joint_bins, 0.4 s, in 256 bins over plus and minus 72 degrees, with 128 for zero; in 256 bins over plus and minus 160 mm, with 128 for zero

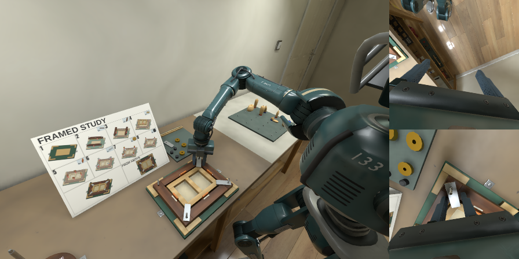R joints 102 57 -125 111 -92 65 148, 409 -275 849, 0 0 -100, -100 8 0, 33. L joints -19 123 29 124 119 -78 44, 349 290 1056, 0 0 -100, 0 100 0, 110. Torso joints 383. Base. Camera 482 296 1432, -6 -82 -57, -100 3 6

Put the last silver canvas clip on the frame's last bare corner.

131 130 130 128 131 132 123 79 128 128 128 128 128 128 128 255 128 128 128 128
